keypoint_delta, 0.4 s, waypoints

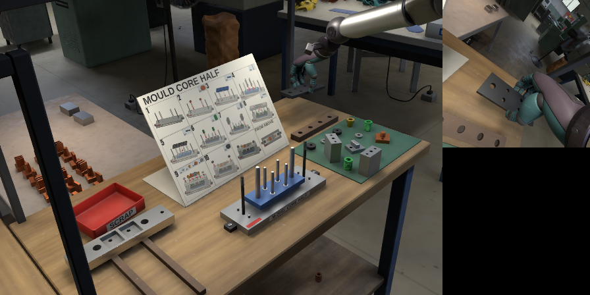R 240 590 1389, -1 100 1, -65 -1 76, 50, tips 16 14 125, 22 79 126, 5 79 126, -13 75 121, -27 87 110. Base. Camera 702, -3 50 86, 100 6 0

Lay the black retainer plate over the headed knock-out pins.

R483408443491501510510501487t503545485i499474494m500484495r501497500l500501500 B500500500
